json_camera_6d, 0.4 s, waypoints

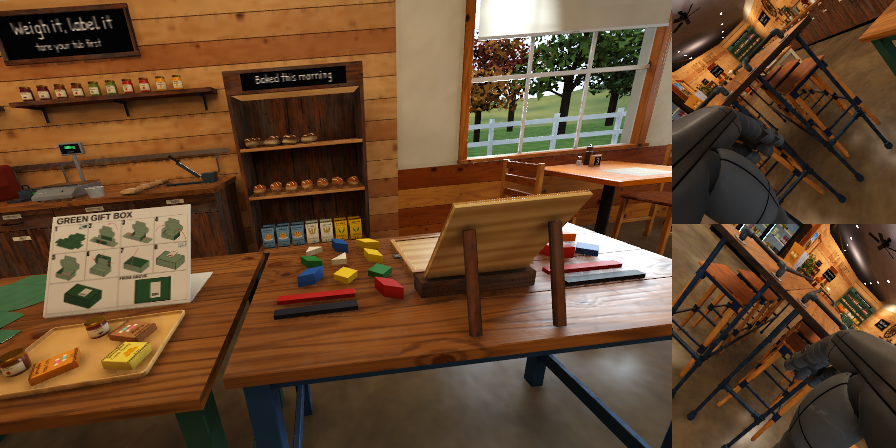R -952 227 -5, -26 94 23, -94 -19 -29, 81, tips 13 -10 103, 18 89 104, 3 90 105, -11 90 102, -24 88 86. L -829 343 -180, -26 89 36, 95 31 -8, 81, tips 13 10 103, 18 -89 104, 3 -90 105, -10 -90 102, -24 -88 86. Base. Camera 1225, -8 -95 -31
{"right": {"position": [-0.952, 0.227, -0.005], "rotation": [0.227, 0.286, -0.931, -0.939, -0.190, -0.287], "gripper": 0.081, "thumb": [0.013, -0.010, 0.103], "index": [0.018, 0.089, 0.104], "middle": [0.003, 0.090, 0.105], "ring": [-0.011, 0.090, 0.102], "little": [-0.024, 0.088, 0.086]}, "left": {"position": [-0.829, 0.343, -0.180], "rotation": [0.183, -0.325, 0.928, 0.948, 0.310, -0.078], "gripper": 0.081, "thumb": [0.013, 0.010, 0.103], "index": [0.018, -0.089, 0.104], "middle": [0.003, -0.090, 0.105], "ring": [-0.010, -0.090, 0.102], "little": [-0.024, -0.088, 0.086]}, "base": [0.000, 0.000, 0.000]}

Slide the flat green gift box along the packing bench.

{"right": {"position": [-0.955, 0.230, -0.006], "rotation": [0.226, 0.285, -0.931, -0.940, -0.185, -0.285], "gripper": 0.081, "thumb": [0.013, -0.010, 0.103], "index": [0.018, 0.089, 0.104], "middle": [0.003, 0.090, 0.105], "ring": [-0.011, 0.090, 0.102], "little": [-0.024, 0.088, 0.086]}, "left": {"position": [-0.832, 0.346, -0.180], "rotation": [0.190, -0.322, 0.927, 0.947, 0.308, -0.087], "gripper": 0.081, "thumb": [0.013, 0.010, 0.103], "index": [0.018, -0.089, 0.104], "middle": [0.003, -0.090, 0.105], "ring": [-0.011, -0.090, 0.102], "little": [-0.024, -0.088, 0.086]}, "base": [0.032, 0.029, -0.081]}
